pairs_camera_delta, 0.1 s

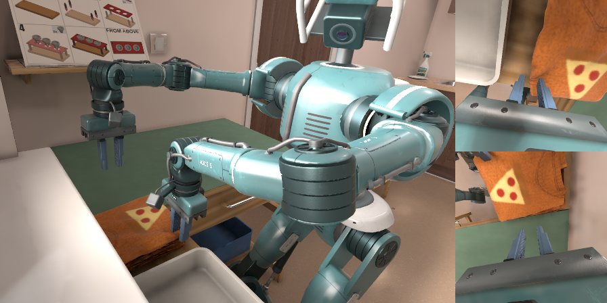R -283 27 719, -9 92 37, -73 19 -65, 24. L -111 184 685, -16 87 46, -65 -44 61, 26. Base. Camera 516, 7 -92 -39

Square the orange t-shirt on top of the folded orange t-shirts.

R: position x=+0 y=+0 z=+0 | L: position x=+3 y=-6 z=-9 rotation rx=-0.9 ry=+0.2 rz=-0.7 | base forward=+0 left=+0 turn_left=+0.0
